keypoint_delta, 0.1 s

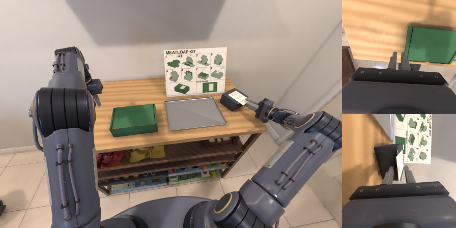R 454 546 600, -56 17 81, -10 -98 14, 30. L -357 441 477, 0 100 3, 99 0 15, 12. Base. Head -8 47. Camera 624, 0 73 68, 100 0 0

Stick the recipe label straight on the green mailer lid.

R500500500497471504503530495 L500500500500500500500500500 B500500500
